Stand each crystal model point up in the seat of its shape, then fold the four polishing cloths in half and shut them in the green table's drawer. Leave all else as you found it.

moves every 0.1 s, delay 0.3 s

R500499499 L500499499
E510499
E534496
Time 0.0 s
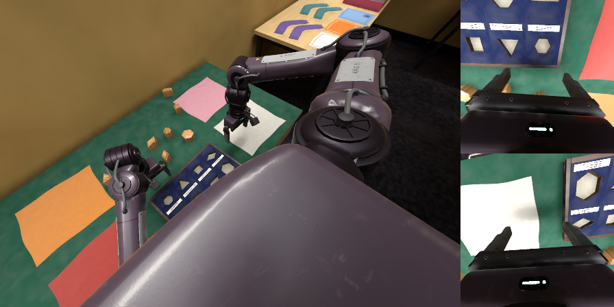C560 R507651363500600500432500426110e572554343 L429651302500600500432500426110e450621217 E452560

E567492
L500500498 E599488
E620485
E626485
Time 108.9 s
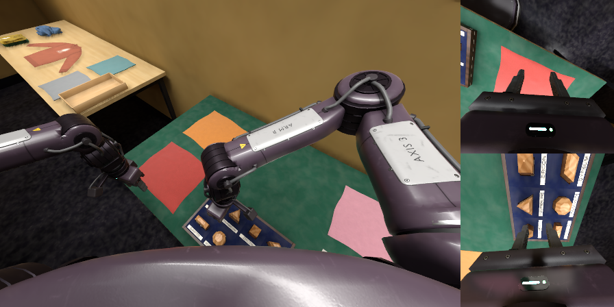C554 R498645293499600500449500414036e560548312 L413644315500600500405500530052e373547261 E500554

R549499509500491500500
R549500509500491500500
R549500509500492500500
R549499509500492500503e543492469
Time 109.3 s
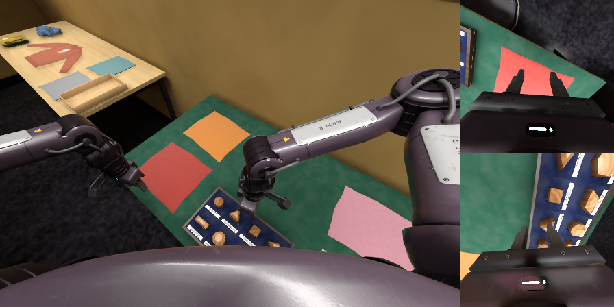C554 R519646297500600500461500408039e582545307 L413645315500600500405500530052e373547261 E500554

R549499509500492500500
R549499509501492499500
R549499509501492499500e536509460
R549499510500492500503
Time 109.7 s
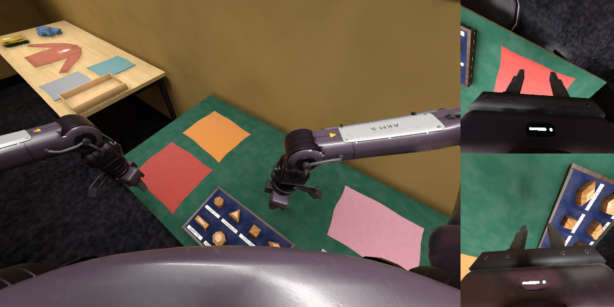C554 R541645302499600500473499404042e603542294 L413645315500600500405500530052e372547261 E500554

R548500509500492500500
R543500508500492499500
R533499506500494499500
R521499504500497500500
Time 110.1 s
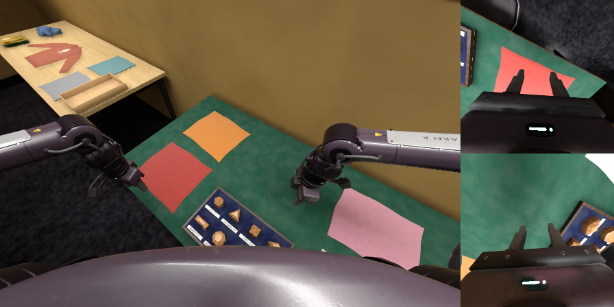C554 R562645307499600500485500401045e620544276 L413645315500600500405500530052e372547261 E500554

R511499501
R504499500500499499500
R500500499
hold
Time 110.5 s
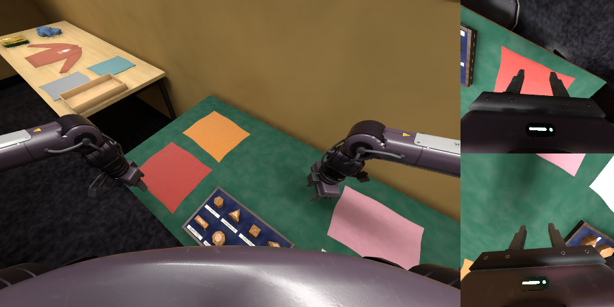C554 R575645309499600500492500400045e625546265 L413645315500600500405500530052e372547261 E500554

hold
R500499499
B500500498
B498501493
B496502486
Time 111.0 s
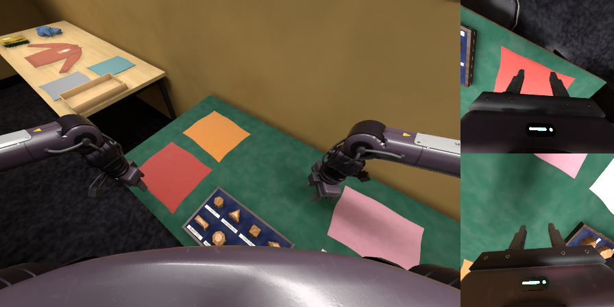C554 R575645309500600500493500400045e626546265 L413645315500600500405500530052e372547261 E500554

B494503479
B492504472
B489506465
B487507458
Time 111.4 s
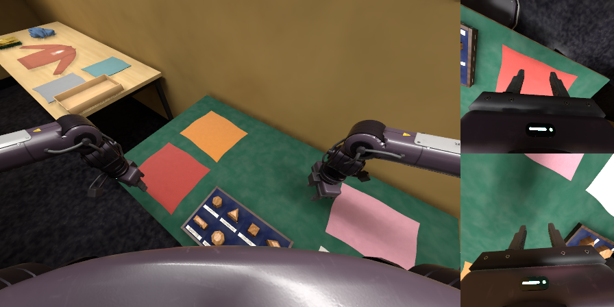C554 R575645309500600499493499400045e625546266 L413645315500600500405500530052e372547259 E500554

B486507451
B485508446
B484510441
B482510436
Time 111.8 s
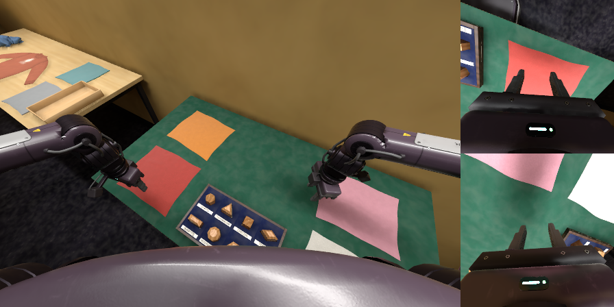C554 R575645309500600500493500400045e625546268 L413645315500600500405500530052e372547259 E500554

B481511431
B480512428
B479512425
B478512422
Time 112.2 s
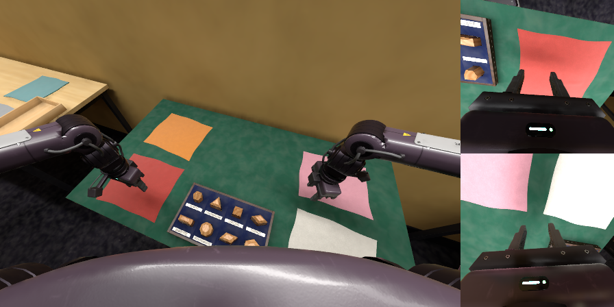C554 R575645309500600500493499400045e625546269 L413645315500600500405500530052e371547258 E500554

B478513419
B477513418
B477513418
B477514419
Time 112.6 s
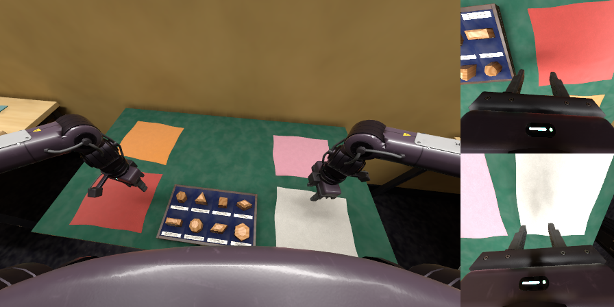C554 R575645309500600500493500400045e625546270 L413645315500600500405500530052e371547258 E500554

B478514420
B478513421
B478512423
B479512425
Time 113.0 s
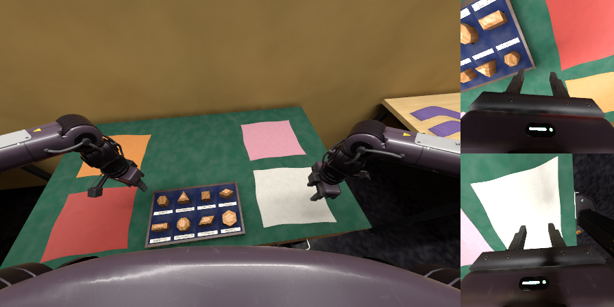C554 R575645309500600500493500400045e624546270 L412645315500600500405500530052e371547258 E500554

B480512428
B481511432
B483510437
B484509443
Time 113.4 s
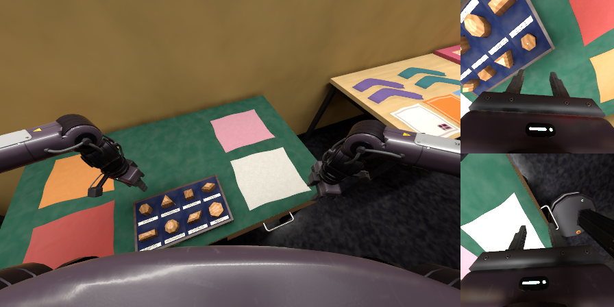C554 R575645309500600500493500400045e624546270 L412645315500600500405500530052e371547258 E500554

B485508448
B487507453
B489506459
B490505467
